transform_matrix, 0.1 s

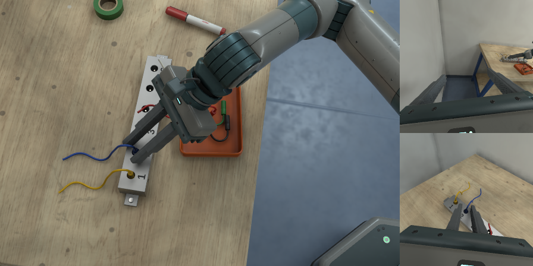R 450 -637 52, 69 -12 -72, -17 -98 0, 26. L 539 4 234, 50 -71 -50, -69 -67 27, 128. Camera 574 -310 947, -25 -29 -92, -81 59 3
right matrix: 0.705 -0.175 0.687 0.450 -0.126 -0.985 -0.122 -0.637 0.698 -0.001 -0.716 0.052; gripper: 0.026
left matrix: 0.528 -0.689 0.497 0.539 -0.206 -0.672 -0.711 0.004 0.824 0.273 -0.497 0.234; gripper: 0.128

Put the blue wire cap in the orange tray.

right matrix: 0.700 -0.175 0.693 0.450 -0.126 -0.985 -0.121 -0.637 0.703 -0.003 -0.711 0.051; gripper: 0.000
left matrix: 0.527 -0.689 0.498 0.540 -0.205 -0.672 -0.712 0.004 0.825 0.273 -0.496 0.233
